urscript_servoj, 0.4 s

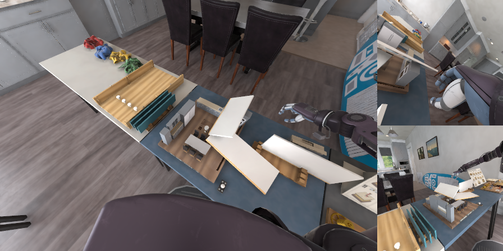R joints 65 76 -86 81 148 -30 -75, 529 -361 211, 30 20 -93, 75 56 36, 26, tips 12 20 105, 20 59 105, 6 59 106, -8 34 56, -18 33 50. Torso joints 726. Base. Head 10 58. Camera 119 9 673, 52 9 -85, 17 -98 0
servoj([1.1411, 1.3205, -1.4976, 1.4132, 2.5759, -0.5153, -1.3149])
rq_move(171)
set_thumb([0.012, 0.020, 0.105])
set_index([0.020, 0.059, 0.105])
set_middle([0.006, 0.059, 0.106])
set_ring([-0.008, 0.034, 0.056])
set_little([-0.018, 0.033, 0.050])
set_torso([0.726])
set_base([0.000, 0.000, 0.0000])
set_head([0.1751, 1.0115])

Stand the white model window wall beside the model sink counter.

servoj([0.7715, 1.1560, -1.0452, 1.3597, 2.6482, -0.7160, -1.5928])
set_middle([0.006, 0.060, 0.106])
set_little([-0.018, 0.033, 0.049])
set_torso([0.725])
set_base([0.000, 0.000, -0.0003])
set_head([0.1731, 1.0115])
